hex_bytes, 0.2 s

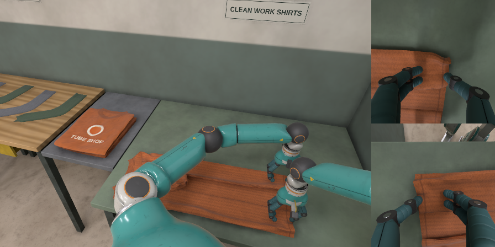R 336 749 464, 0 100 -1, -98 0 22, 41, tips 0 -30 146, 12 28 147, -12 29 147. L 379 750 634, -1 100 1, 98 1 -21, 41, tips 0 29 146, 12 -28 147, -12 -28 147. Base. Camera 787, 0 60 80, 100 0 0

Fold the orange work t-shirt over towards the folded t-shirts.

800816873800800800ACF8008008008008008008008008008047F2869800800800AD3800800800800800800800800800800800800
